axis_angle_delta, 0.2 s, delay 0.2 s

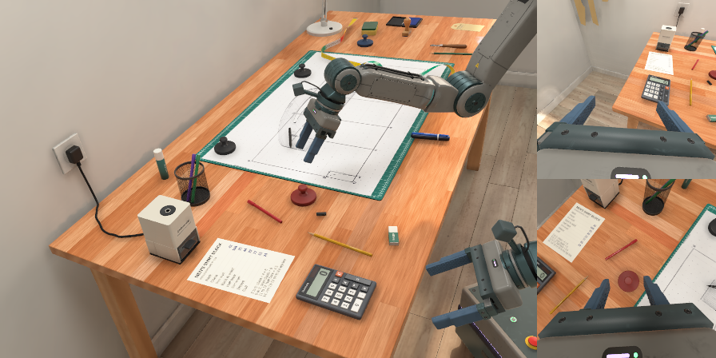R 745 -276 152, 50 -3 -87, -5 -100 0, 60. L 700 252 158, 78 -37 -50, -45 -89 -5, 110. Camera 1067 736 832, -17 -80 -58, -95 29 -11

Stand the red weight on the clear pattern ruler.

right position: -0.1 0.0 -4.4
left position: 0.0 0.0 -4.4; rotation: 0.00 -0.99 0.11 0.1
